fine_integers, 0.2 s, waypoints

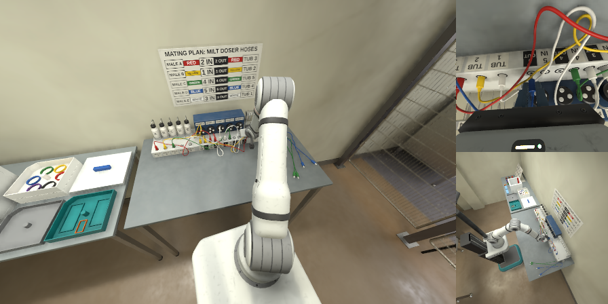R 716 -210 91, 73 -7 -68, 9 100 -1, 13. Base. Head -17 47. Camera 0 126 747, 65 -20 -73, -29 -96 0
71631,-20994,9062,978,23140,-510,1329,0,0,0,-2987,8206

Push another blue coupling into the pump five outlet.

72002,-21208,9132,985,23133,-517,0,-6,0,-2,-2985,8177
